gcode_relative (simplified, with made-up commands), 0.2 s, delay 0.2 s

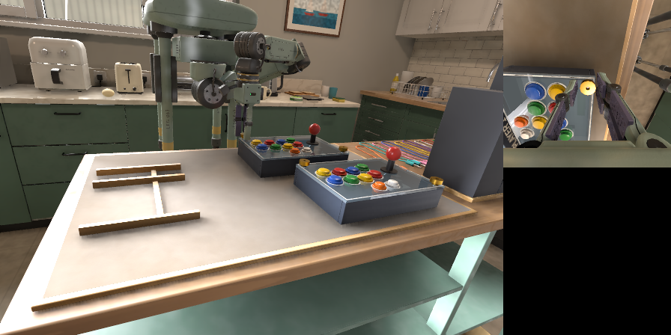R 469 53 88, 0 0 -100, -100 -3 0, 32. Base. Camera 1232 -251 305, -85 38 -38, 38 92 8

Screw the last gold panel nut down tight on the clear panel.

G91 G1 X-0.9 Y0.3 Z-0.2 A0.0 B0.0 C25.6 S32.1
